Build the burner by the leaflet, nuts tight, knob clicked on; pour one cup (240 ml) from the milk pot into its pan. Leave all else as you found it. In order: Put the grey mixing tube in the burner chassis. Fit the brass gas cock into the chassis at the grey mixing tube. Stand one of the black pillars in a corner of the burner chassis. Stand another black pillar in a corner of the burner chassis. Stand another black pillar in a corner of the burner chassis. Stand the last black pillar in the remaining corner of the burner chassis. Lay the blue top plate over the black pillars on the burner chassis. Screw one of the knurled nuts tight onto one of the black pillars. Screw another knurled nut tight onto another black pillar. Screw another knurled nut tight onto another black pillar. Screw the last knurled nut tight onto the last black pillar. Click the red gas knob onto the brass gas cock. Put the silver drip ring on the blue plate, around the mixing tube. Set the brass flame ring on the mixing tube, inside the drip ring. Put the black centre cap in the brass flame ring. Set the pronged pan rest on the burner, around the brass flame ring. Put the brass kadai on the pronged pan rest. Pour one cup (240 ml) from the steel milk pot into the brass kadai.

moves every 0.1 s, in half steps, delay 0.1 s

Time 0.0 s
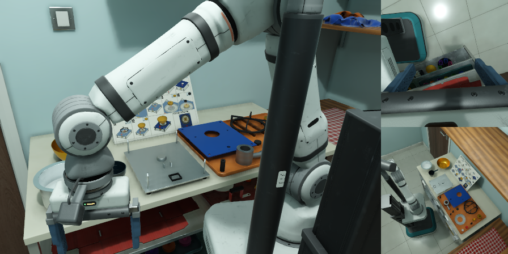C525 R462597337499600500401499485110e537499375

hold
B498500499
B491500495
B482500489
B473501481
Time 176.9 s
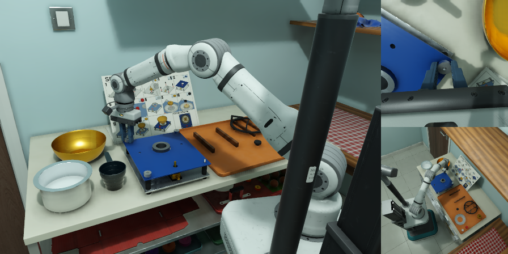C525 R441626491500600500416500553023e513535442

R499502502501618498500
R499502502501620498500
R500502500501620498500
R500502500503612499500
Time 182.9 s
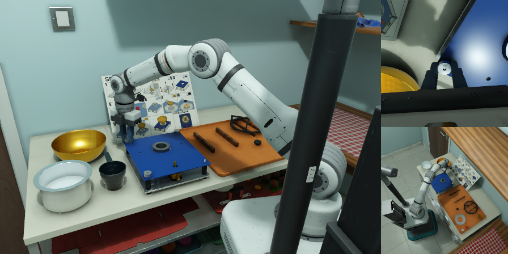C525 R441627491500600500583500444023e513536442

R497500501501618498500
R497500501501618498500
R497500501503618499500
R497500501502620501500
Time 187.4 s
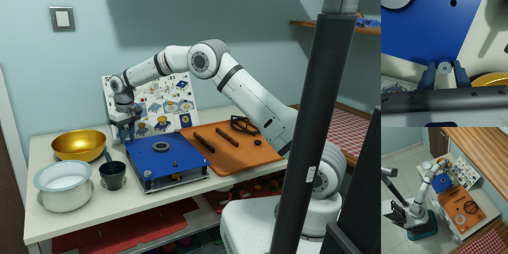C525 R441627491501600500443500418032e513536442

R501498498500382500500
R500500500500382500500
R500502500498380499500
R500500500498380499500
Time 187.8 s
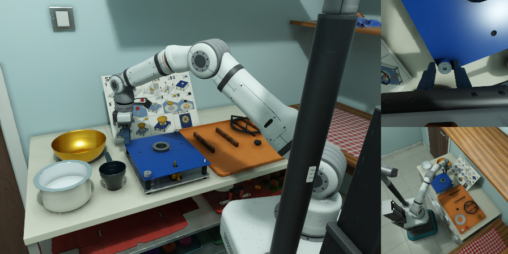C525 R441627491500600500521500402032e513536442

R500498500500382500500
R501498498499382502500
R501500498499382502500
R500500500498380499500
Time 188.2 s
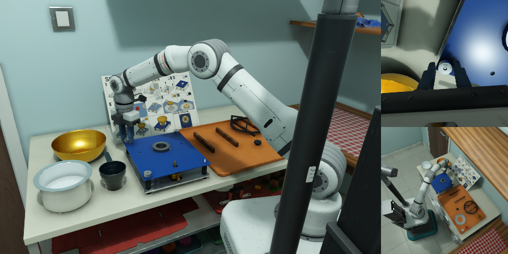C525 R441627491500600500586500450032e513536442

R500500500500380500500
R500500500500382500500
R502498501499382502500
R500500500498406499500
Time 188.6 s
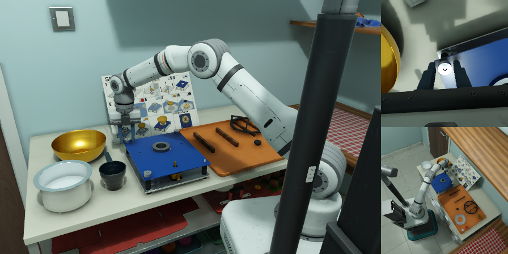C525 R441627491500600500595500530032e513536442

R500500500498450499500
hold
hold
R502498501500500500492
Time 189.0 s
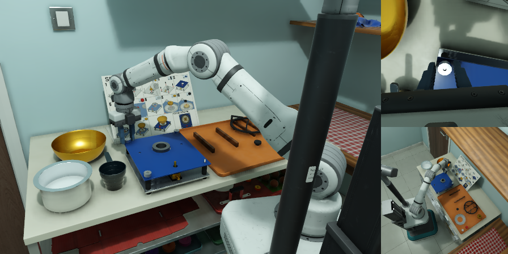C525 R441627491501600500574500567032e513536442

hold
hold
hold
R500500500500500500492
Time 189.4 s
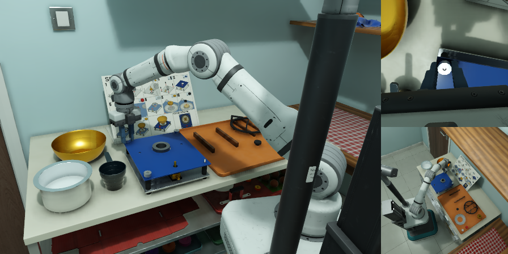C525 R441627491501600500574500567024e513536442

hold
R500500500500500500492
hold
R500500500502526501500
R500500500502570501500
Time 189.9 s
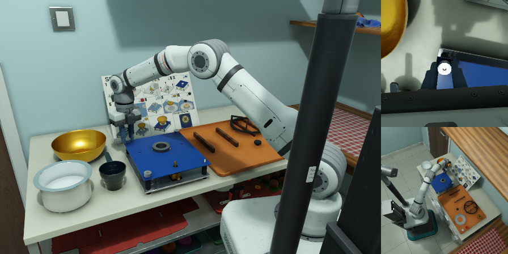C525 R441627491500600500575500566023e513536442

R500500500502604501500
R500500500500616500500
R500500500501618498500
R500500500501618498500
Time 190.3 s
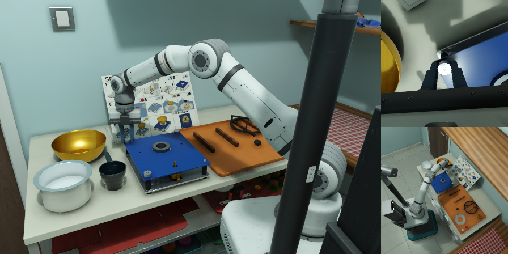C525 R441627491500600500600500502023e513536442

R498500499503618499500
R498500499503620499500
R498500499501620498500
R497500501500618500500
